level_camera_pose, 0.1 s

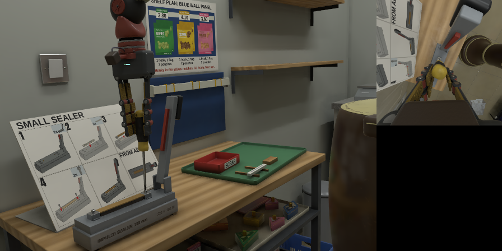R -127 140 843, 1 100 0, 93 -1 -36, 31. Camera 380, -1 17 99, 100 5 0
R468535461501600500593499464031

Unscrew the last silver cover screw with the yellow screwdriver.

R469535461502600500599498512022
